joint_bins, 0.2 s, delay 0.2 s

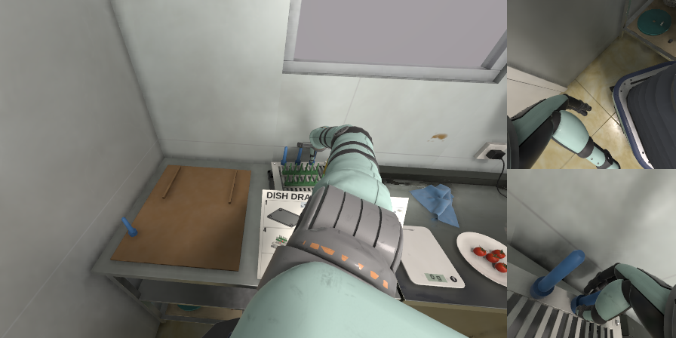R joints 7 84 -54 37 110 -29 45, 190 -860 914, -2 0 -100, 23 -97 0, 22, tips 13 20 105, 18 54 105, 3 56 106. L joints -10 12 -7 45 43 -44 20, 87 275 538, -56 -40 -73, -67 -29 68, 81, tips 13 10 103, 18 -89 104, 3 -90 105. Torso joints 358. Base. Head -58 41. Camera 49 -74 1497, 38 -65 -66, -85 -52 2

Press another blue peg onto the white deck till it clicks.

126 133 128 134 128 128 132 114 128 128 128 128 128 128 128 128 128 128 128 128 128 128 128 128 255 128 128 128 128 128 128 128 128 128 128 128 128 128 128 128
